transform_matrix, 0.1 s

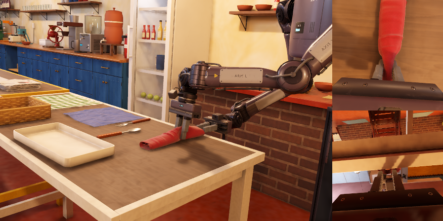R 454 -87 21, 81 59 0, -59 81 0, 23. L 555 -13 17, 15 10 -98, 59 -81 1, 19. Base. Camera 789 1082 362, -16 -96 -22, -99 15 5
right matrix: 0.000 -0.589 0.808 0.454 0.000 0.808 0.589 -0.087 -1.000 0.000 0.000 0.021; gripper: 0.023
left matrix: 0.797 0.586 0.145 0.555 0.578 -0.810 0.099 -0.013 0.176 0.005 -0.984 0.017; gripper: 0.019
base: 0.000 0.000 0.000

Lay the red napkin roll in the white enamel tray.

right matrix: 0.001 -0.589 0.808 0.445 -0.002 0.808 0.589 -0.093 -1.000 -0.002 -0.001 0.022
left matrix: 0.798 0.585 0.145 0.555 0.577 -0.811 0.100 -0.013 0.176 0.004 -0.984 0.017; gripper: 0.015
